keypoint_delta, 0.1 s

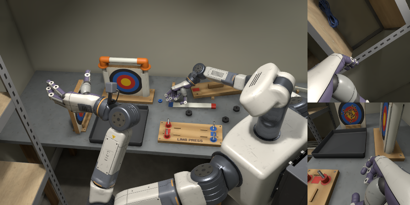R 63 1208 1228, -19 74 -65, -95 2 30, 29, tips 16 16 107, 16 78 108, 6 44 74, -10 40 66, -21 39 59. L -281 611 745, -40 -9 91, 91 0 40, 96, tips 15 12 123, 21 -106 124, 4 -106 125, -13 -107 122, -28 -104 102. Base. Camera 2091, -3 70 72, 100 4 0

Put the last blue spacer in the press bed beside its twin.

R481500517468523529474523562t499499500i500500500m500500500r500500500l500500500 L500500500 B500500500
